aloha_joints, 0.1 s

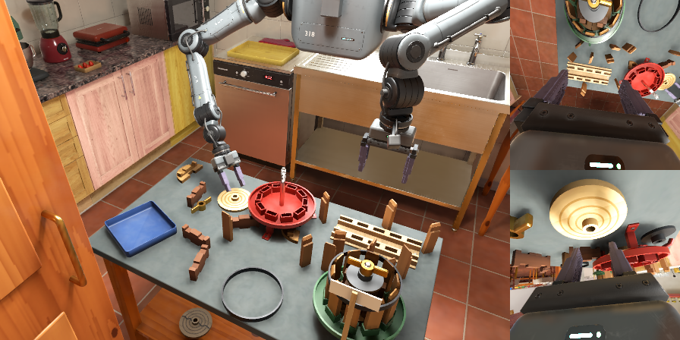R joints 38 57 -91 93 -11 0 45, 405 -199 873, 31 59 -74, -88 48 1, 50. L joints 117 40 -129 92 -69 20 -42, 536 312 1195, 0 0 -100, 0 -100 0, 94. Torso joints 770. Base. Camera 1353 395 1731, -72 -39 -58, -47 88 0
[2.050, 0.704, -2.251, 1.602, -1.208, 0.348, -0.734, 1.00, 0.658, 0.988, -1.591, 1.630, -0.188, 0.004, 0.783, 0.53, 0.770, 0.000, 0.000, 0.000]

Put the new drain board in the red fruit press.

[2.050, 0.704, -2.251, 1.602, -1.208, 0.347, -0.734, 1.00, 0.638, 0.971, -1.587, 1.608, -0.161, -0.004, 0.789, 0.53, 0.770, 0.000, 0.000, 0.000]
